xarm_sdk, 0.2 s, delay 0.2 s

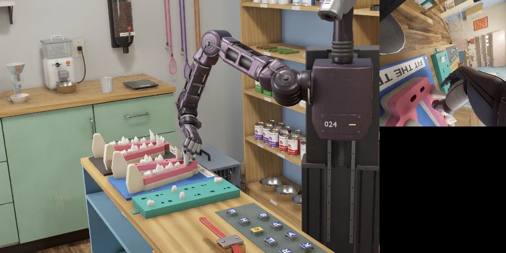R 18 -516 77, 42 -32 -85, 62 79 0, 21, tips 13 16 104, 13 62 105, 6 37 59, -8 35 53, -18 33 48. Base. Camera 1787 19 712, -92 -27 -27, -27 96 -5
arm.set_servo_cartesian([17.7, -516.1, 76.9, 179.8, 31.7, 141.9])
arm.set_gripper_position(216)
arm.move_thumb(12.6, 16.4, 104.5)
arm.move_index(12.7, 61.9, 105.0)
arm.move_middle(5.7, 37.1, 59.5)
arm.move_ring(-8.2, 34.5, 53.2)
arm.move_little(-18.2, 33.2, 47.7)
base.move(0.0, 0.0, 0.0)

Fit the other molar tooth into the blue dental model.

arm.set_servo_cartesian([28.7, -497.3, 117.0, 179.5, 27.2, 140.2])
arm.set_gripper_position(209)
arm.move_thumb(12.6, 17.1, 104.5)
arm.move_index(13.0, 61.9, 104.9)
arm.move_middle(5.7, 37.1, 62.1)
arm.move_ring(-8.2, 33.5, 55.5)
arm.move_little(-18.1, 33.2, 48.5)
base.move(-0.1, 0.1, 0.0)
